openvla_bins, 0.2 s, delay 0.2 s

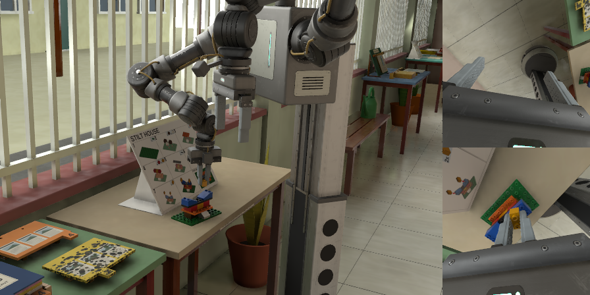R -62 118 1900, -4 96 27, 94 -5 34, 14. L 21 -37 1144, -4 97 26, -39 -25 88, 110. Base. Camera 725, 4 -97 -26

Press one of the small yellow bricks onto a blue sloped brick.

116 132 109 130 101 121 1 128 128 128 128 128 128 255 128 128 128
